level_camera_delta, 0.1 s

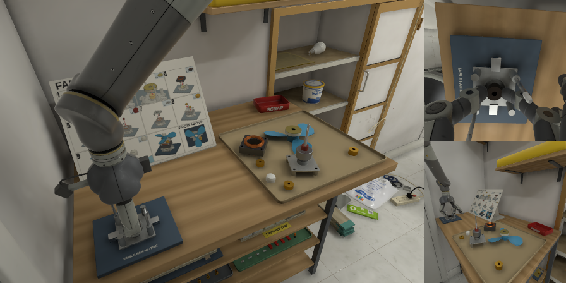R -201 443 378, -1 100 3, -42 -3 91, 21, tips 0 -25 175, 30 105 172, 0 20 178, -30 105 171. Base. Camera 488, -3 55 84, 100 5 0

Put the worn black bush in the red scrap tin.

R500482500500500500485t500506498i500493503m500490497r500493504 B500500500
